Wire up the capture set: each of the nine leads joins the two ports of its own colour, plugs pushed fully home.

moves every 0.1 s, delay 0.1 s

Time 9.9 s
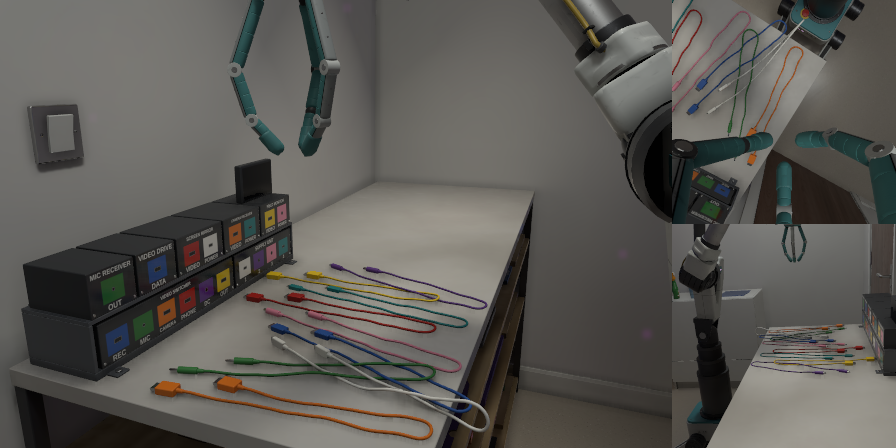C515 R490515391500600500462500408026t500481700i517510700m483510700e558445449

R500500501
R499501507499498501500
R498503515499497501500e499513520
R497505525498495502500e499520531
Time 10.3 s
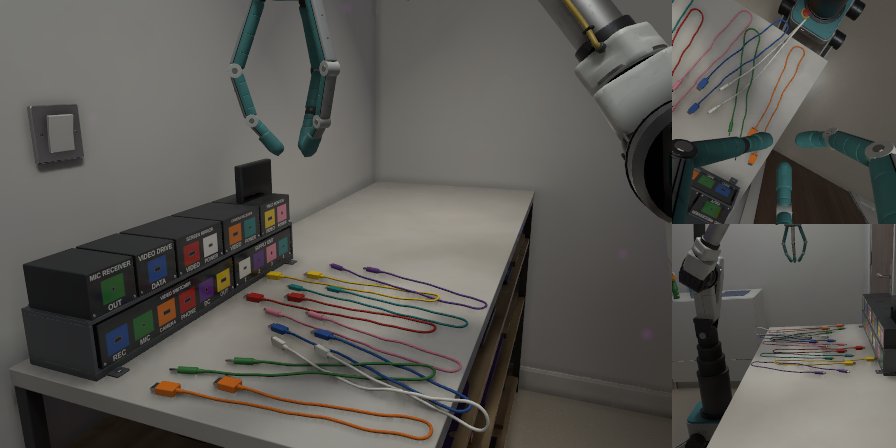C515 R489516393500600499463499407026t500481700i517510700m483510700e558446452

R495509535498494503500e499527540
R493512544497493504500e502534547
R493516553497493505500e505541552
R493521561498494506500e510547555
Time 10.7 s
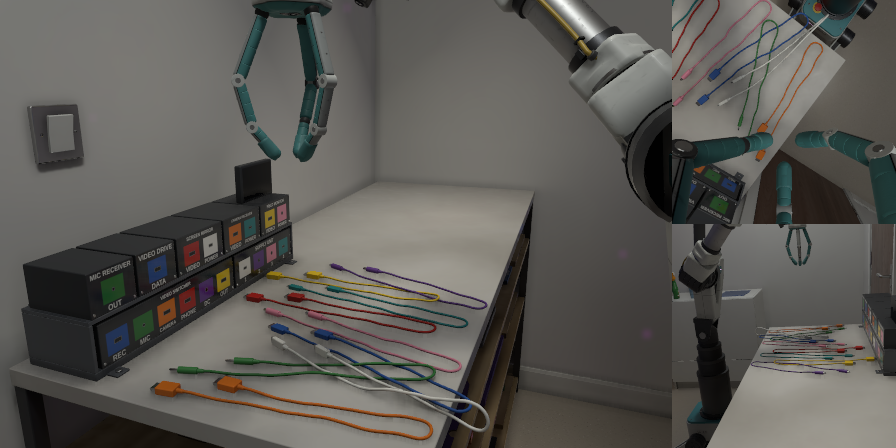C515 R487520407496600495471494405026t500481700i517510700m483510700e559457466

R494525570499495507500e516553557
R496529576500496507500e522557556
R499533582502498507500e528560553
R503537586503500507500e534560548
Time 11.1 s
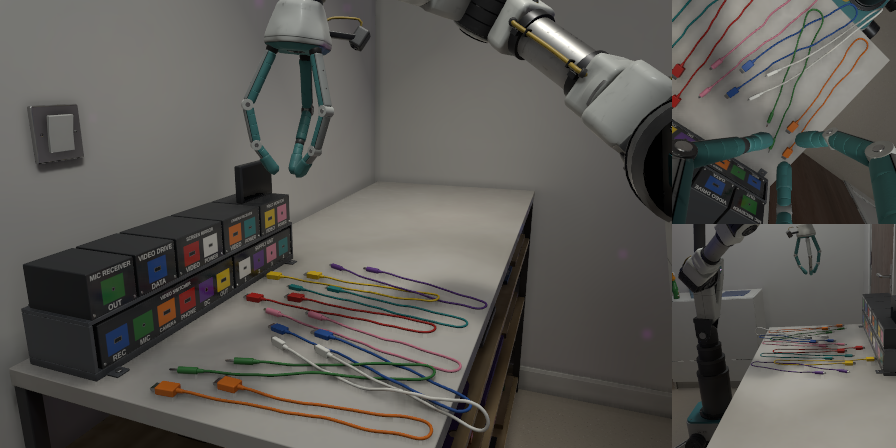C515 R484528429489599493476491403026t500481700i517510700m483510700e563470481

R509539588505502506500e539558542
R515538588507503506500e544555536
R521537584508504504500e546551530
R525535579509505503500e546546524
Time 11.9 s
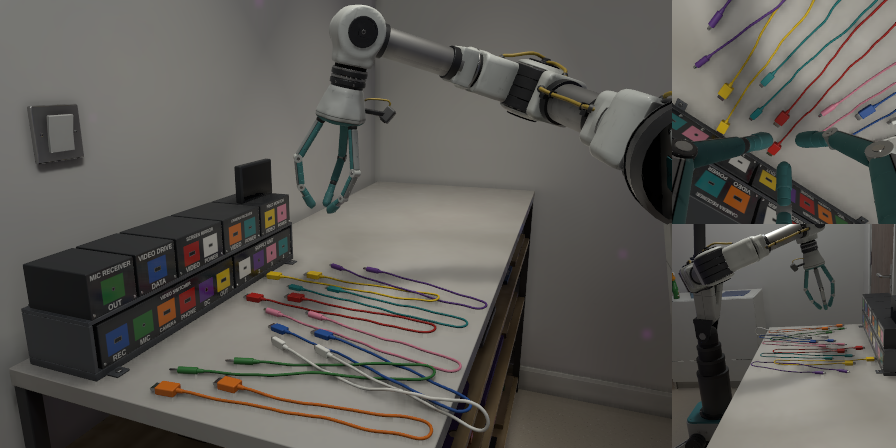C515 R496553487479597509468502405026t500481700i517510700m483510700e594506504

R514508522504502499500e517511503
R507505511
hold
R501499500501501500500
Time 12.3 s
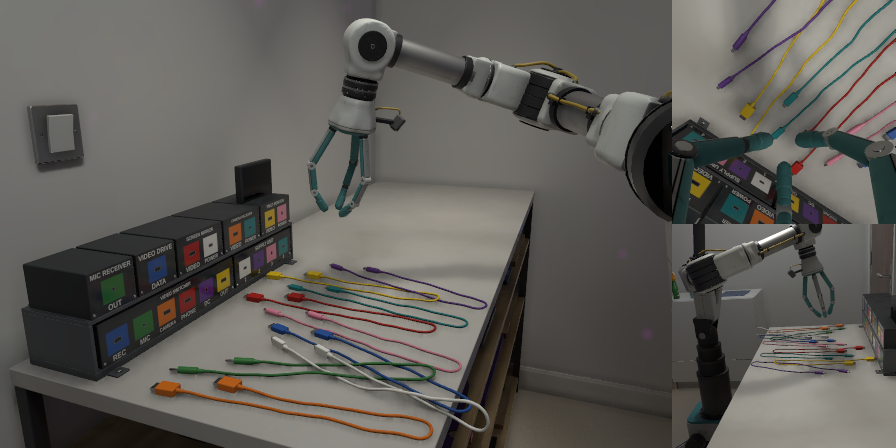C515 R499556494480597513467506406026t500481700i517510700m483510700e597508504

hold
hold
hold
R501507499
R501518499501500501500
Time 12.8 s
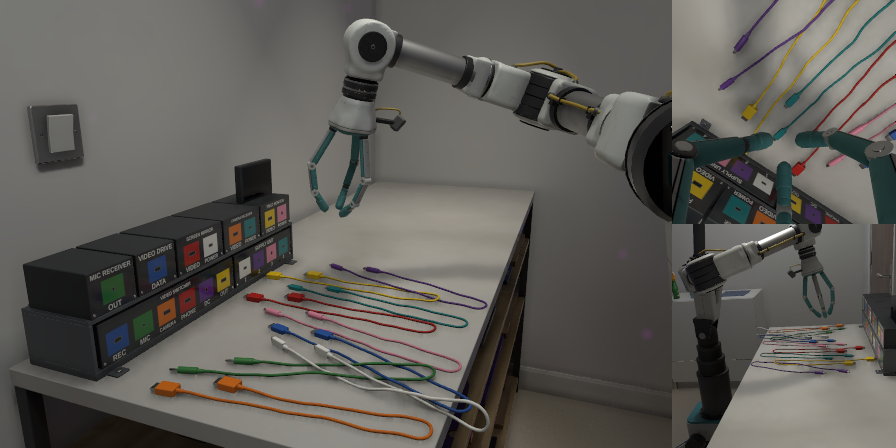C515 R500556494480597514466506406026t500481700i517510700m483510700e597508504

R501533500502499502500
R501543499503499504500
R501550499503499505500
R502551498503500505500
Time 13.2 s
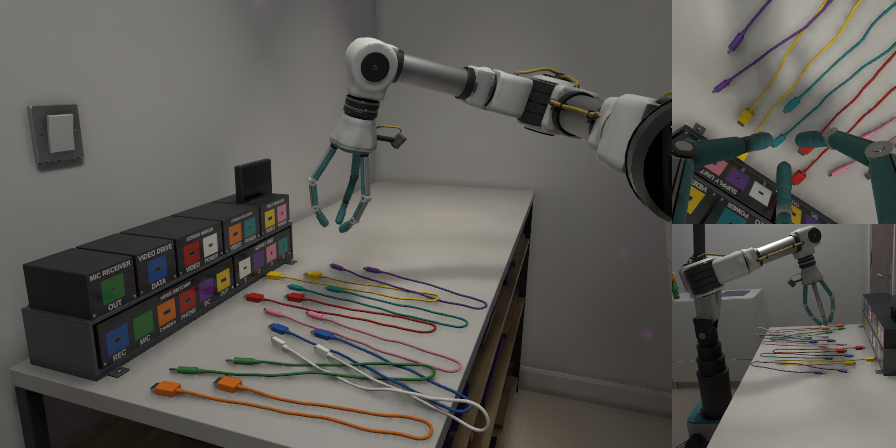C515 R499567494477596516466507406026t500481700i517510700m483510700e601513505

R502544498503500504500
R501534498
R501519498
hold
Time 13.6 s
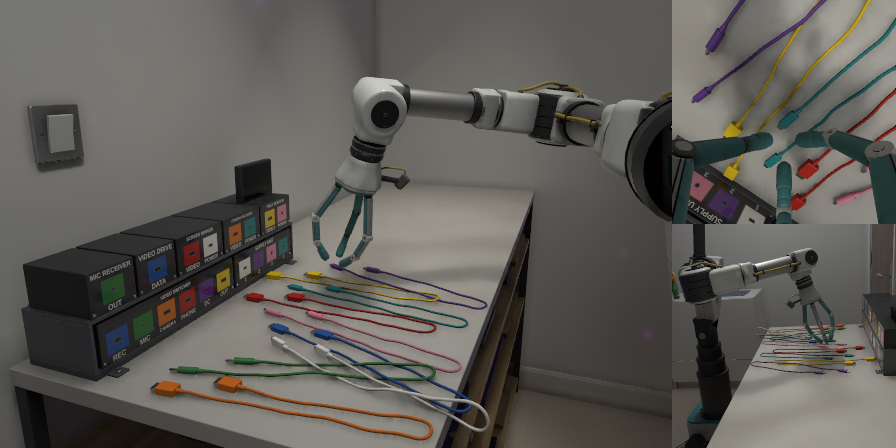C515 R499582494473595519466509406026t500481700i517510700m483510700e604517505

hold
R500499499
hold
hold
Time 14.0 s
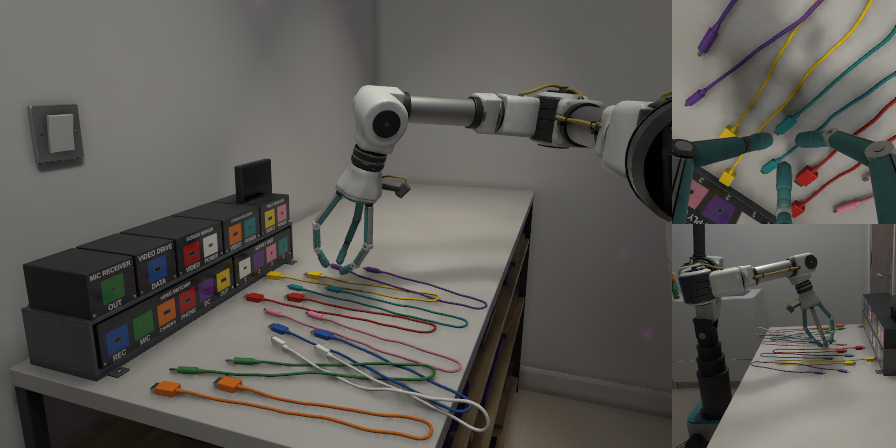C515 R499583494473595519466509406026t500481700i517510700m483510700e604517505

hold
hold
hold
R500498498
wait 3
R500506499498499498500
R500514500497498495500
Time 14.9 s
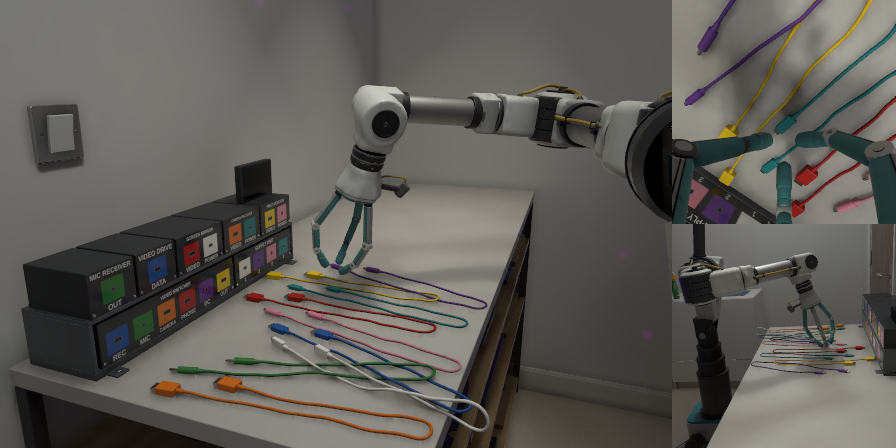C515 R499583494473595518466509406026t500481700i517510700m483510700e604517505

R500521500496498494500e491502500
R499523500497499495500
R500520499498499497500
R501518498
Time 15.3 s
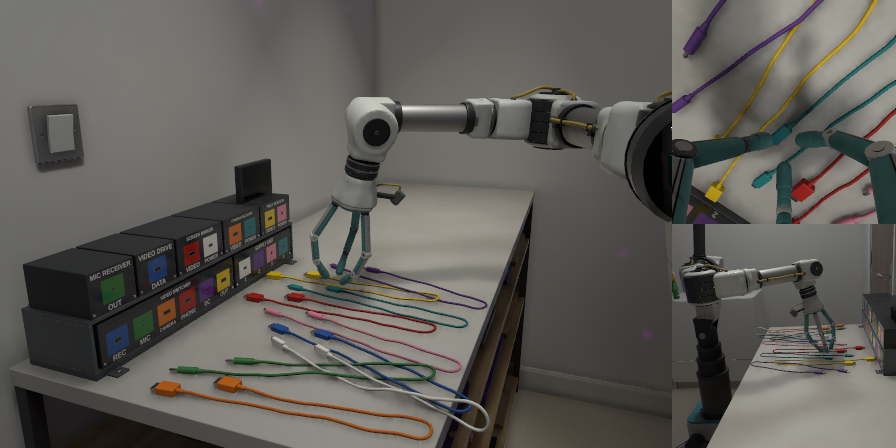C515 R499591494479597514468507405026t500481700i517510700m483510700e601518505

R501516498
R501515498t500504500i497498500m503498500
R501510499t500506500i495497500m505497500
R500509500
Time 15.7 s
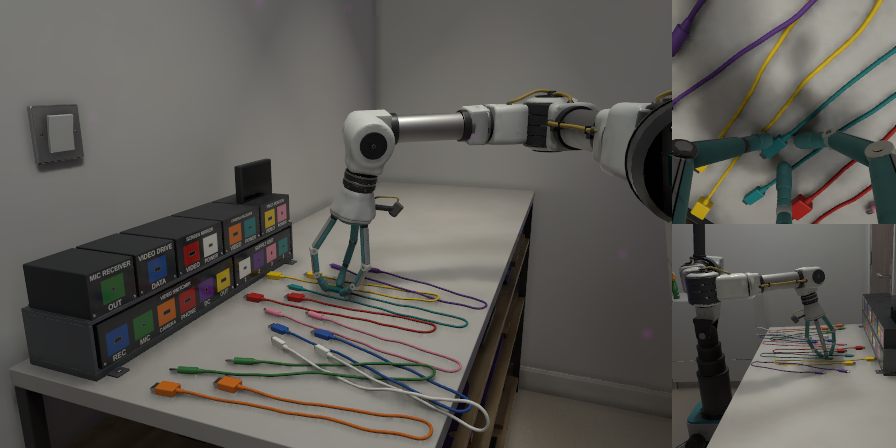C515 R500595494480597513469506405020t500483700i513507698m485509700e601519505

R499508501t500506500i500500503m505497500
Rt500501500i500500503m501499500
Ri504502502
Rt500505498i500499500m506496497
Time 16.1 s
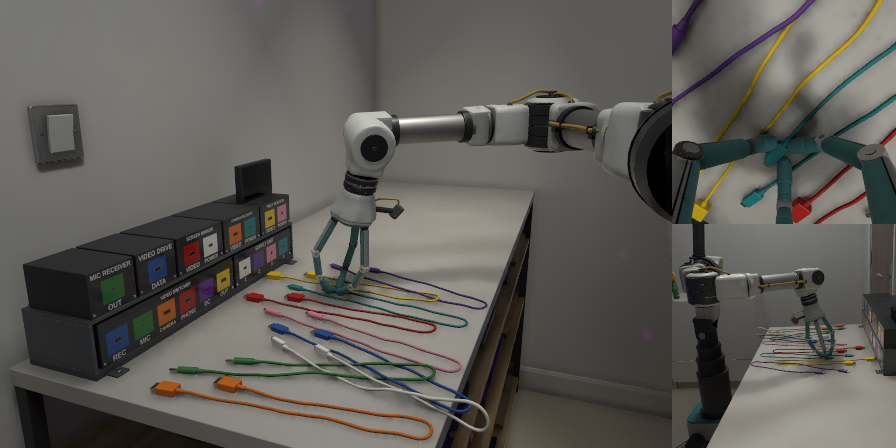C515 R500596494480597514469507405012t500485700i507505698m488507700e600519505

Rt500510497i495496498m511493495
R500507500t500513496i491494497m515491494
Ri491493497m511492495
Rm508491496
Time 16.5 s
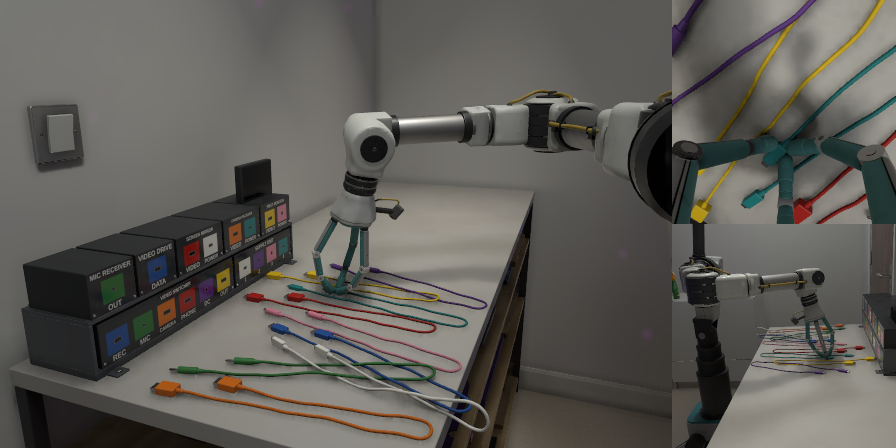C515 R500596494480597514469507405008t500487699i506506697m493507698e600519505

Rt500511497i493492498m506491497
hold
R500502499
R500494499i494494497m510492495
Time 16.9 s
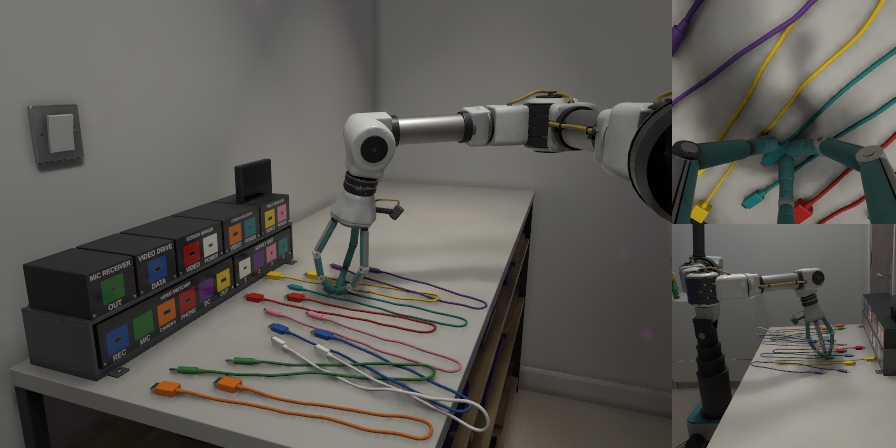C515 R500596494480597514469507405007t500487699i505505697m493506698e600519505

R499486499
R496479500500501501500
R489477500500505502500t500508498i497496499m505494498
R476481501501509502500
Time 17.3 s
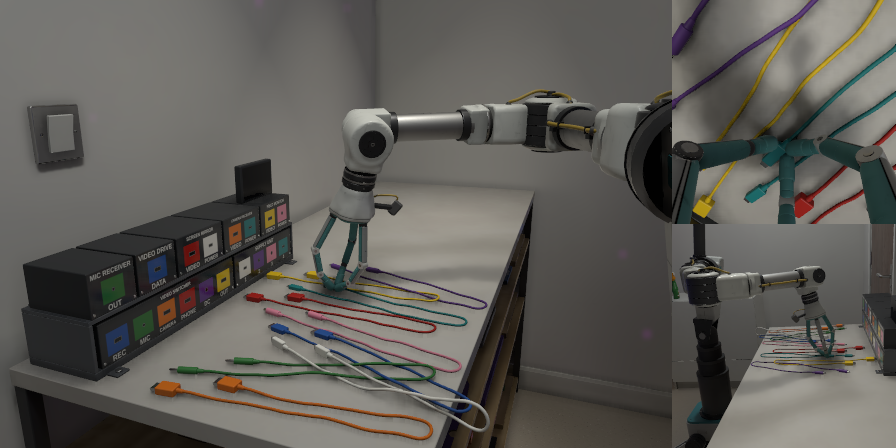C515 R499593495480597513469507405007t500487699i505505697m494507698e600519505

R465488503501513503500
R460495504502514503500
R464502504502513503500e468498496
R474508503502509502500
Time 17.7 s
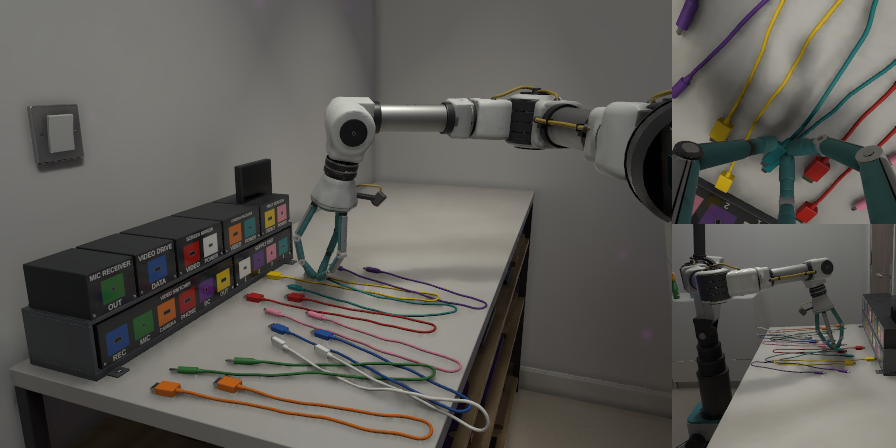C515 R487589496479596518455506411008t500486699i506506698m494507698e588517504

R484510501501505502500
R493509500
R498507499
R500506499
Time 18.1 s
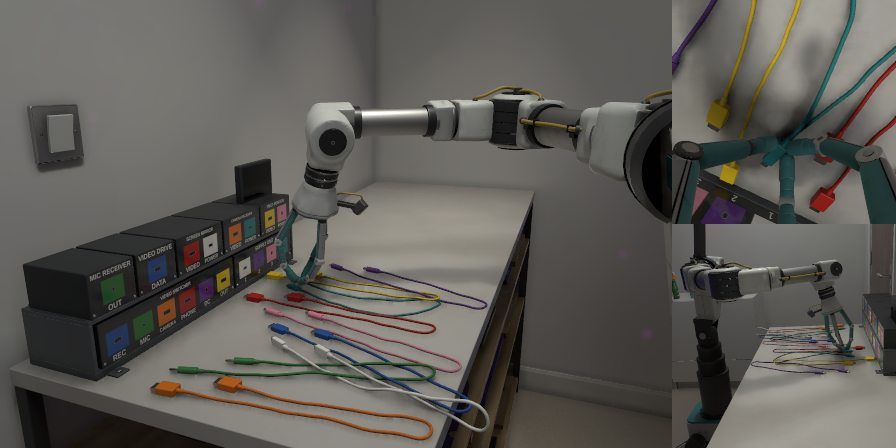C515 R482592497478596520449506414008t500486699i506506698m494507698e584518503

R501505499
hold
hold
hold
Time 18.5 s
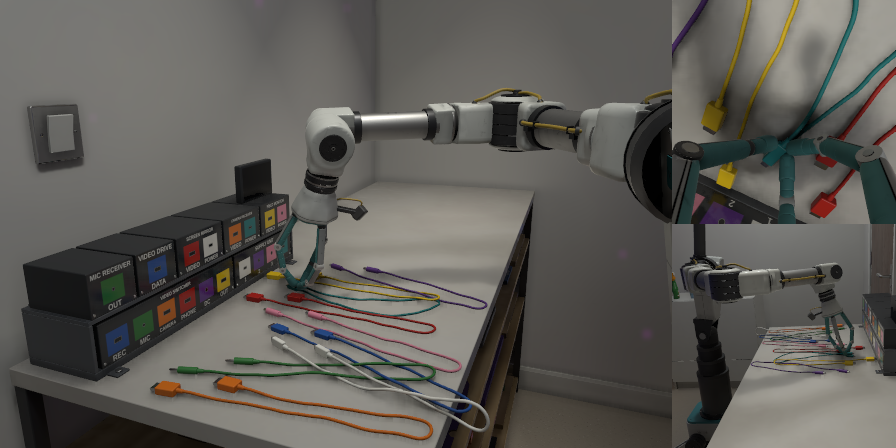C515 R481594497478596520449506414008t500486699i506506698m494507698e584518504

hold
hold
hold
R501500498
hold
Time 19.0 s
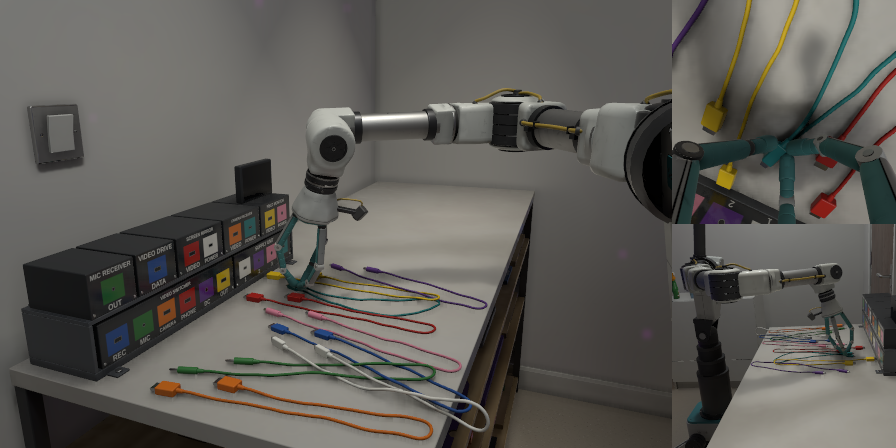C515 R482594497478596520449506414008t500486699i506506698m494507698e584518504

hold
R501502498501500501500t500507498i498497499m504495498
R501503498502500502500t500506498m503495498
R501505498502500502500i499498499
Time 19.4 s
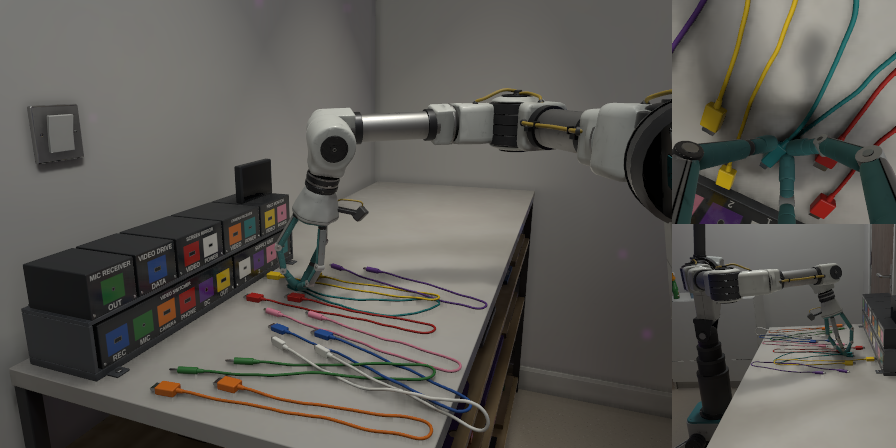C515 R482594497477595521449506414008t500486699i506505697m494507698e585518504

R501505499t500505499i500498500m502496499
R500506499i501498501m501496500
R500506500i502499501
R500506500t500505499m500497500
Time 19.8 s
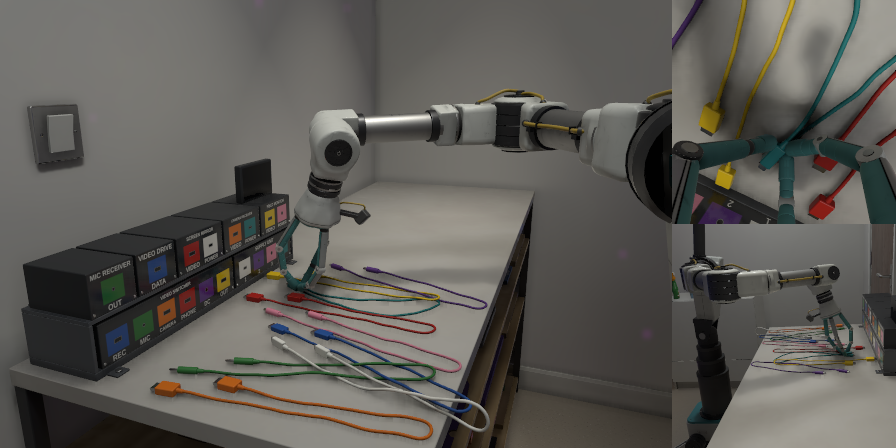C515 R482595497476595522449507414008t500485700i505505697m493506698e585519504

hold
Ri503500502
hold
hold
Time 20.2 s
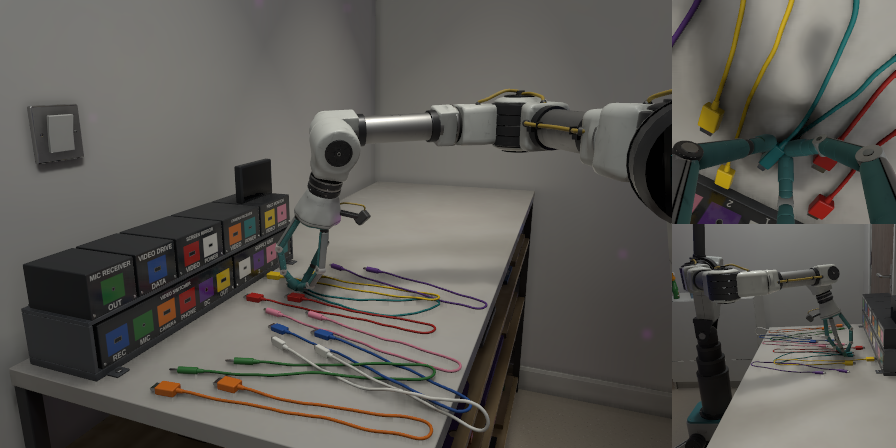C515 R482595497476595522449507414008t500485700i505504696m493506698e585519504

R500506500
R500507499
hold
Ri504501502m500498501
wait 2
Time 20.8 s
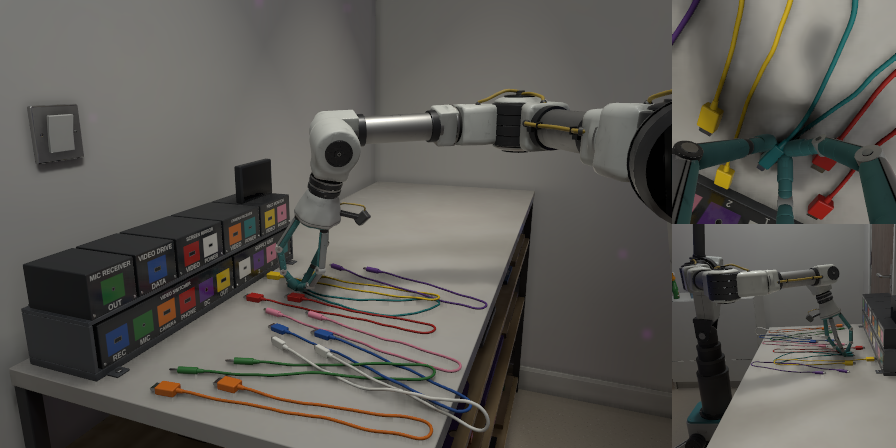C515 R482595496475594522449507414008t500485700i504504696m493505698e585519504

R499508500
R499510500
hold
hold
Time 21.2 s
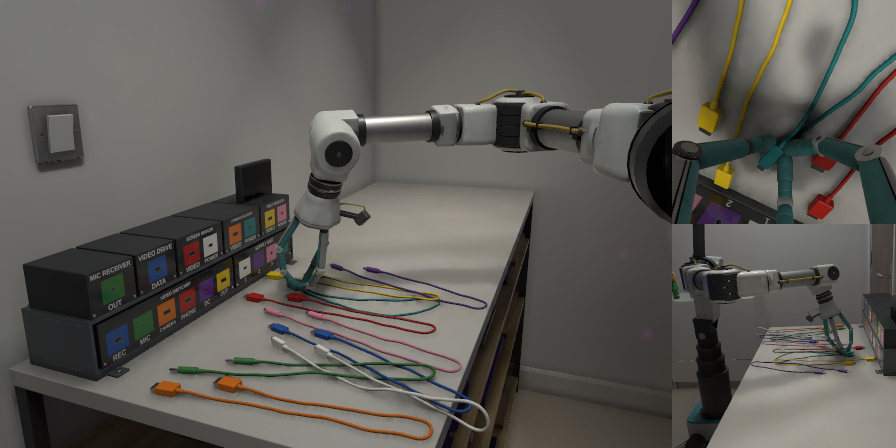C515 R482595496475594522449507414007t500484700i505503696m493505697e585519504

Rt500507498i502501502m502498500
R500510500t500512496i497498500m507495498
R500509500t500514495i494496498m510493496
hold
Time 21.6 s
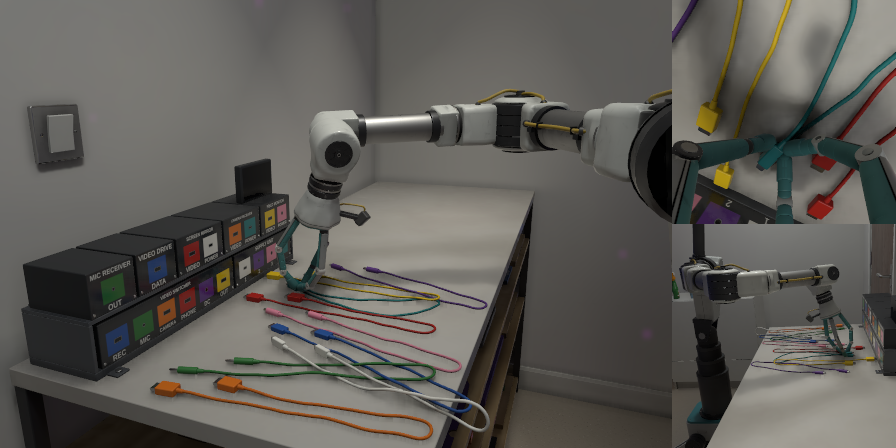C515 R481595496475594522449507414006t500485700i503503695m493505697e585519504

hold
Rt500514496
hold
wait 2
R501500500
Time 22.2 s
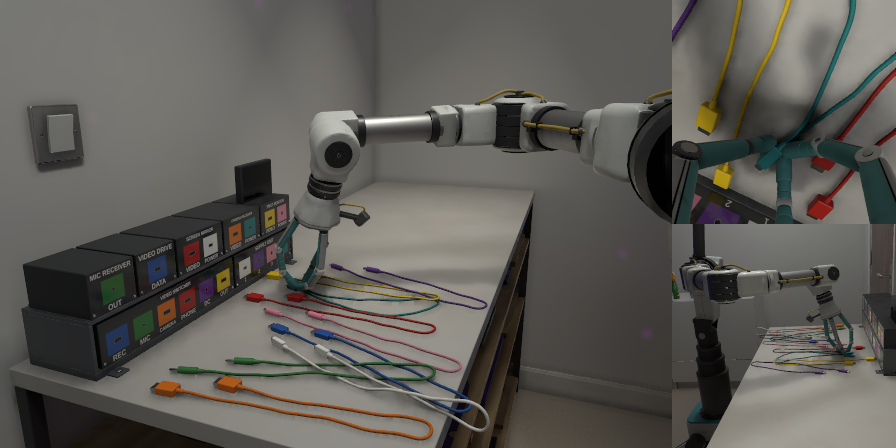C515 R481595496475594522449507414006t500485700i503503695m493504697e585519504

R501491501
R502484506
R503479513500499500500
R506480526500494501500t500509497i498496500m506494498
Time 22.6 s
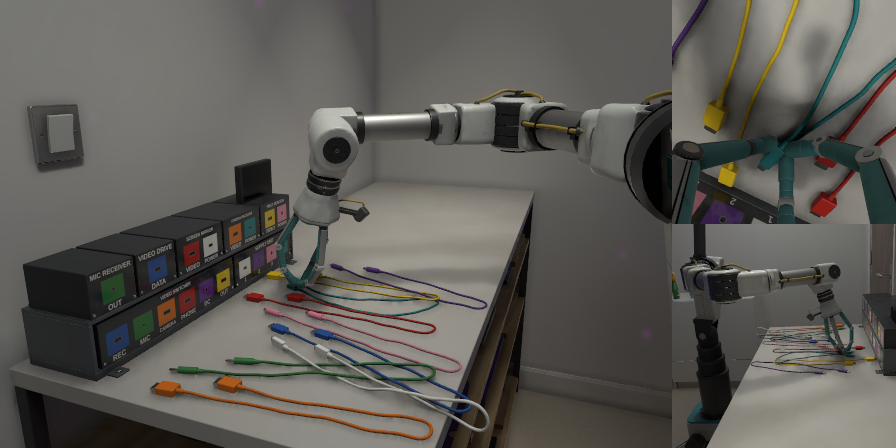C515 R482592499476595522449507414007t500486699i504505696m494507698e586518504

R507486540500488500500
R507491552500483500500e524500503
R506494558501480501500
R504495557501481501500
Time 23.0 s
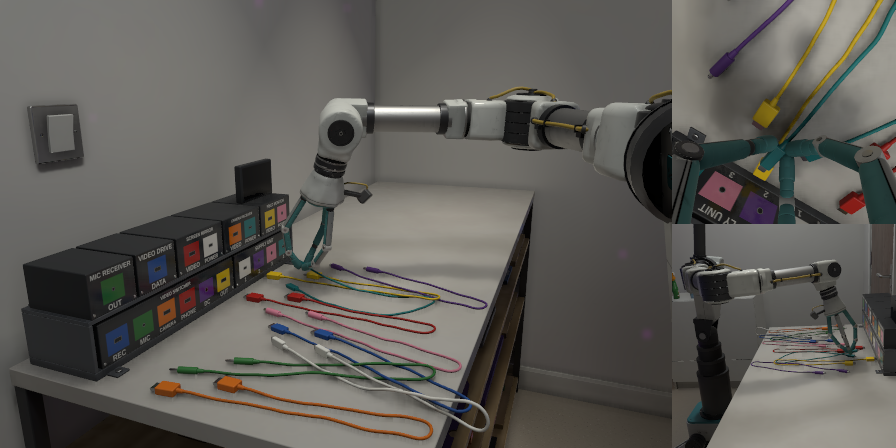C515 R483588512473595518462506408008t500486699i505505697m494507698e591518505

R502497552501484501500
R498499541501489501500
R495501529
R495500516
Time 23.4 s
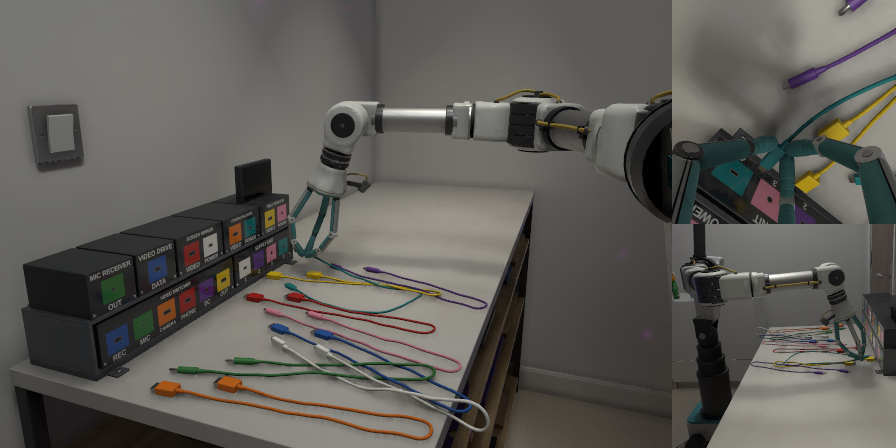C515 R483588530470594513479506402008t500486699i505505697m494507698e593519505

hold
hold
hold
R501499498
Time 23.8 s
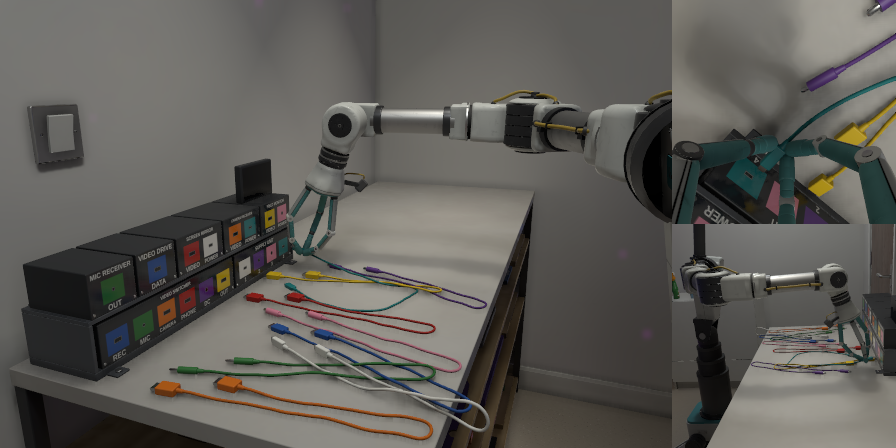C515 R482588532469594513479507402008t500486699i505505697m494507698e593519505

hold
R498499500499501498500
R493499504497503496500
R489499505496504495500
R489499504
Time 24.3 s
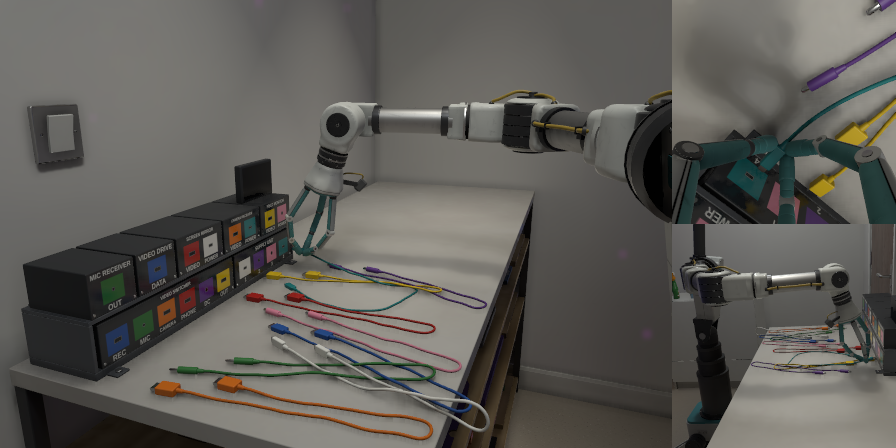C515 R481588533472595512478506403008t500486699i505505697m494507698e588519504

R492498502
R494497502
R495498501
R496498500501501501500
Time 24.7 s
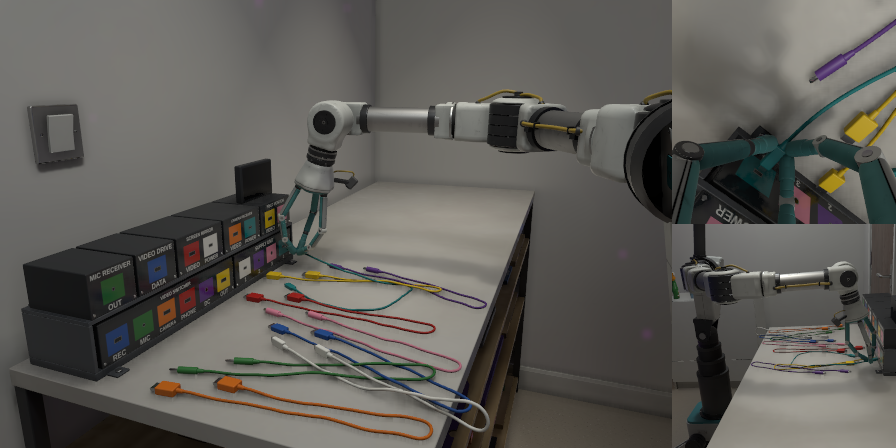C515 R478588534474596511476504403008t500486699i505505697m494507698e583519503

R498498499501502501500
hold
R499498499501501501500t500510497i495495498m507492497
Rt500512496i494494497m508491496
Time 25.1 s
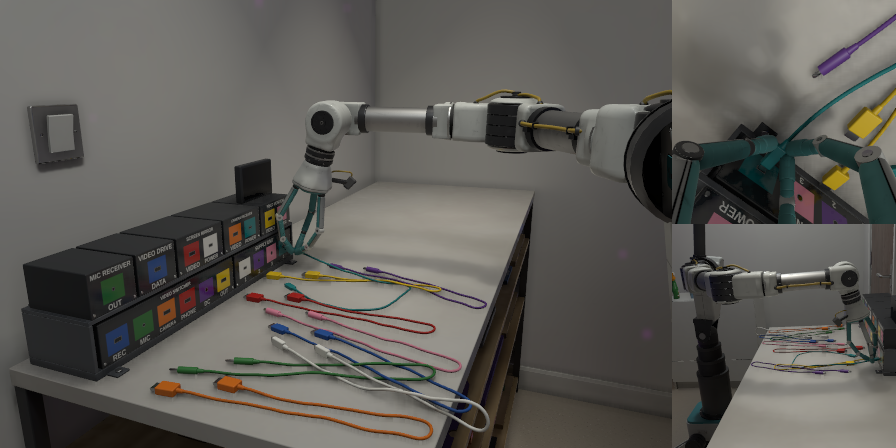C515 R477588534474596512474505403008t500486699i505505698m494507698e583519503

Rt500513496i492493496m510491495
hold
Rt500514495i490492495m512489494
R499496498501501502500t500516494i488491494m513488493
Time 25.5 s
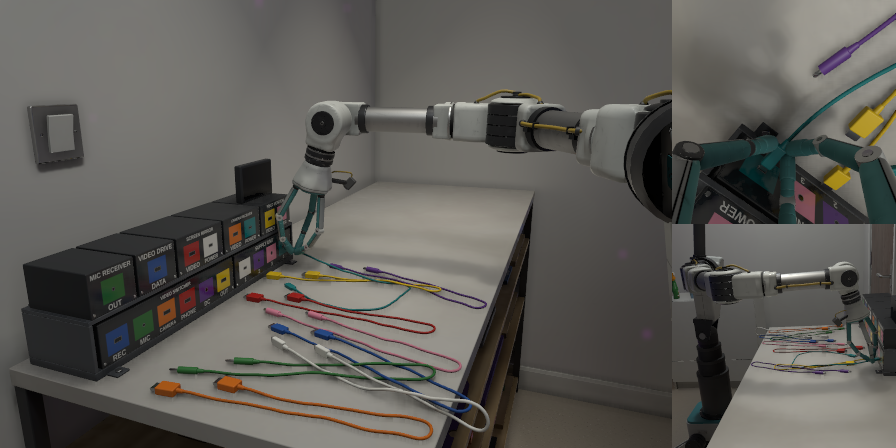C515 R477588534474596512474505404007t500487699i505505697m495507698e584519503

R499495498502501505500m514487493
R498494498503502506500
R497495499503502505500i488490494
R496495499502503504500
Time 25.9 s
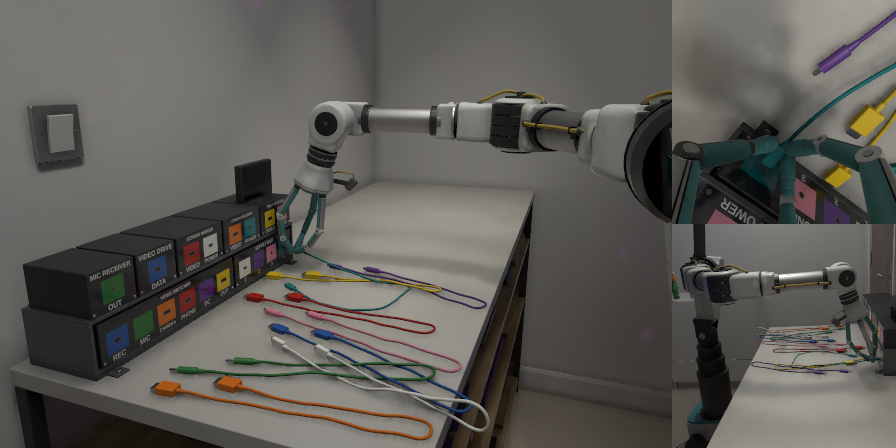C515 R477588534470594515472506404007t500487699i505505697m495507698e587519504

R495496500502503504500
R494496500501503503500
R493496500
R493497499501502502500
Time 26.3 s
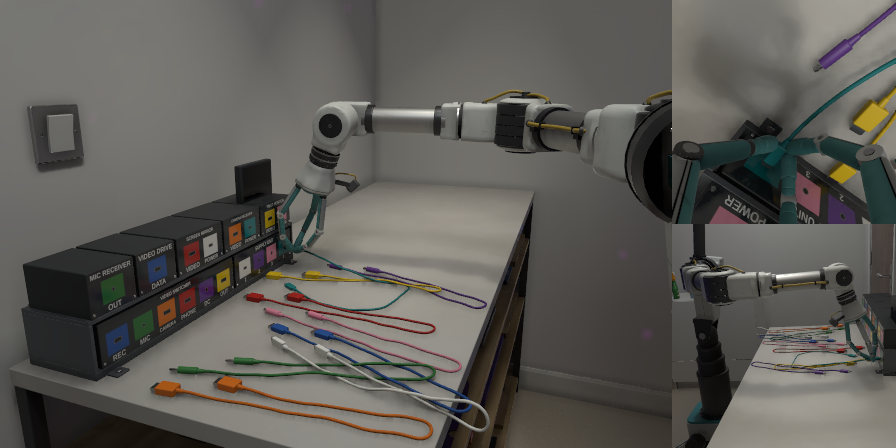C515 R476587535468593517468506405007t500487699i507505697m497507698e587519504

R494497499
Ri484492494m509488494
hold
R495497499500499501500
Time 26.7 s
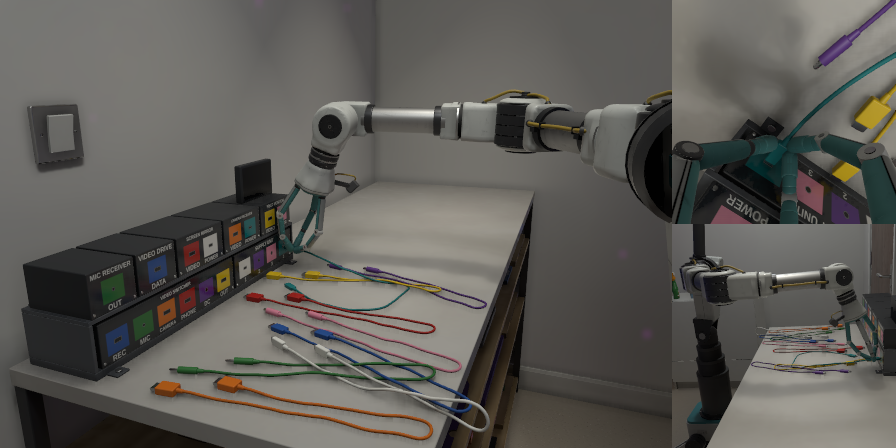C515 R476587535467593518467507406008t500487699i509505697m499507697e587519504

hold
hold
hold
R494496499500500500500t500520493i479490492m512485493
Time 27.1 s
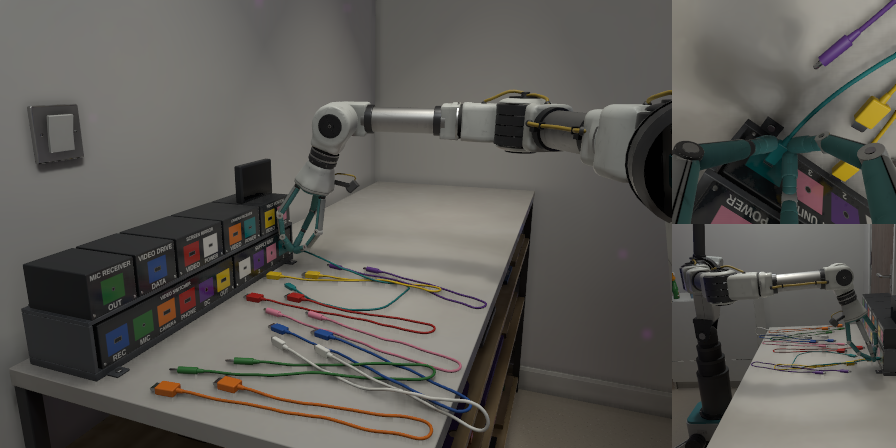C515 R476587535468593518467506406008t500487699i509505697m499507697e587519504

R492496500500501499500t500520492i478489491m512485492
R491495500499501498500m513484492
R490495500499501498500m512484492
hold
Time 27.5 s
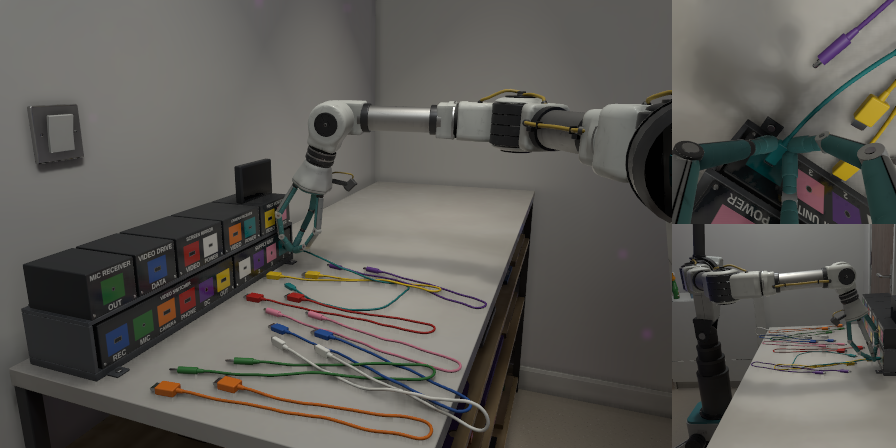C515 R475587535471594517466506406007t500487699i508505697m499507697e584519503

hold
R494497500
hold
hold
R498497498t501515495i483492494m509489495
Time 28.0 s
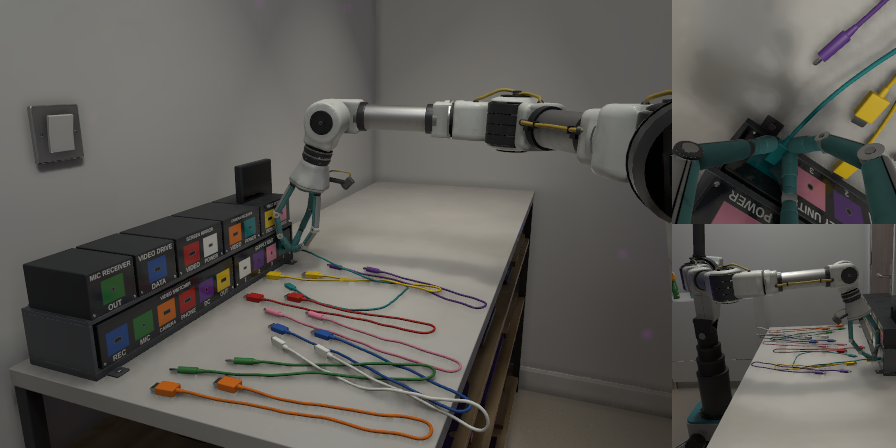C515 R475587535472594516466506406007t500487699i508505697m499507697e583519503

R501497497t500505498i494497498m503496498
R502497496t500499500i501500500m500501500
R503495496500500500500t500499500i502501500m499501500
R505492496t500499500m499501500
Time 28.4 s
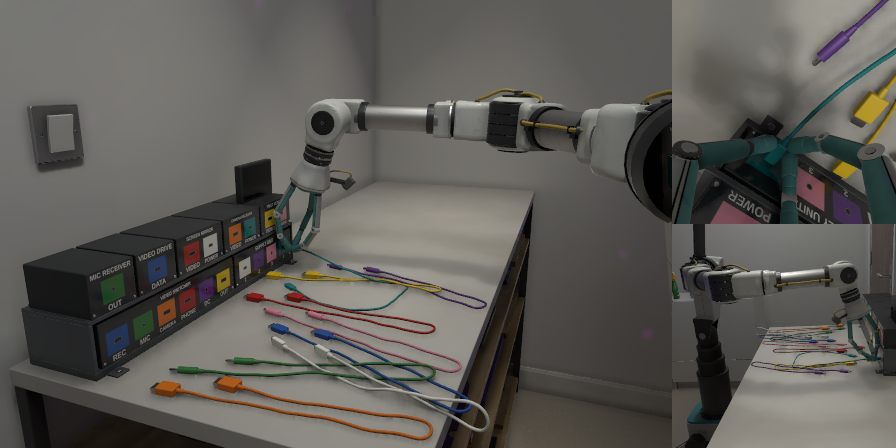C515 R475587535471594517466506406010t500485699i509505697m498508698e584519504

R507488494t500499499i502501500m498501499
R511487487t500498499
R513488478t500499500i502501501m495501501
R511491464500499500500i503501502m491501502e514495502
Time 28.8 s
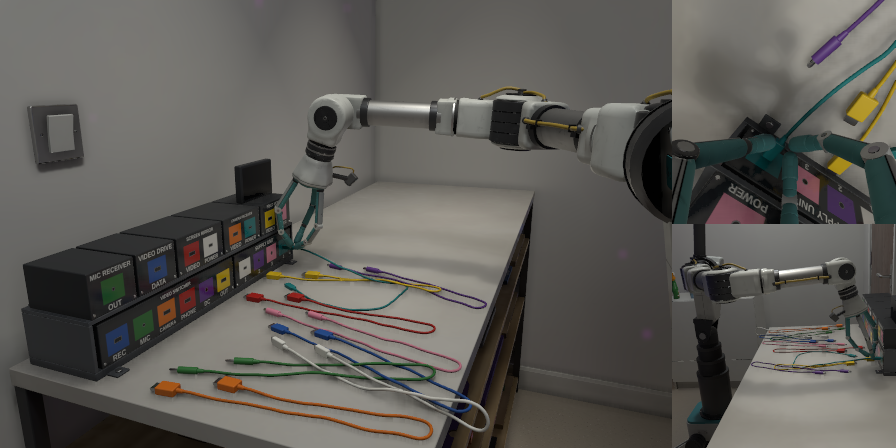C515 R478583532471594516466506406014t500483699i511506697m496509697e588517504

R507493450500497500500t500498501i505503502m489502502
R502496440500495499500i505503501m491501501
R500497434500493499500
R497498432500491499500t500499500m497500500
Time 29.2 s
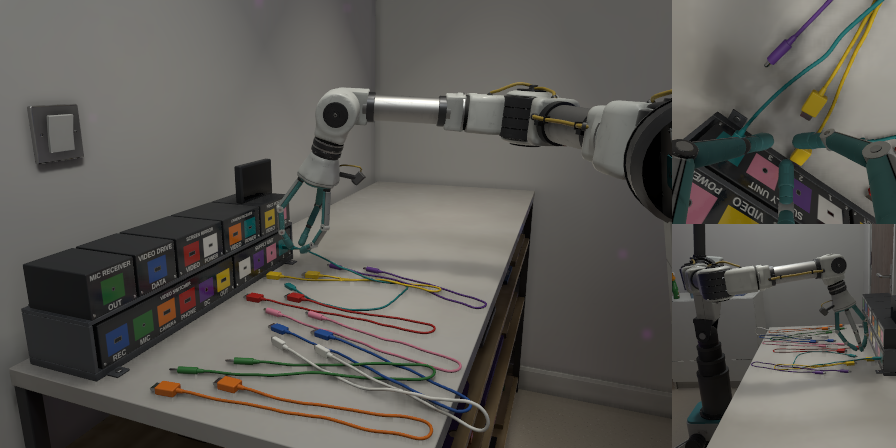C515 R480582516471594516469506405025t500481700i516509699m485510699e590516504

R496498431501490500500t500499500
R496498431500489500500e488498498
R496498431500488499500e484496497
R495498431500488499500
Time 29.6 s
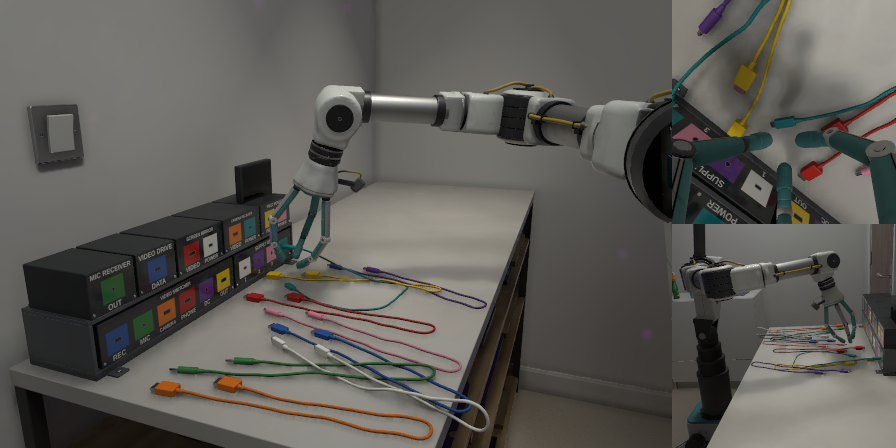C515 R478582493469594513480507402027t500480700i517510699m483510699e587515504

R495499431500487499500
R494500432500487499500
R494499432500487499500
R493499432501488500500e469496491
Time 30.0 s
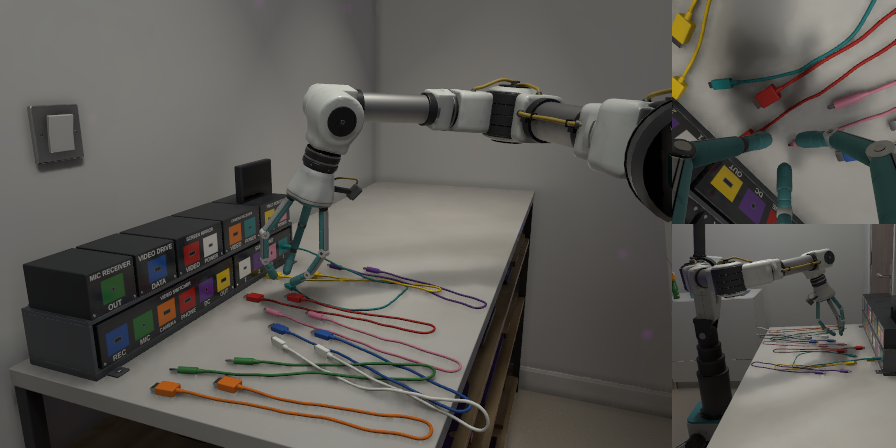C515 R477582472469594510493508401027t500480700i517510699m483510699e580514502

R492498432501489500500e465495488
R491499432501490500500e461495485
R490499432500491499500e459497483
R488501436500493499500e457499480
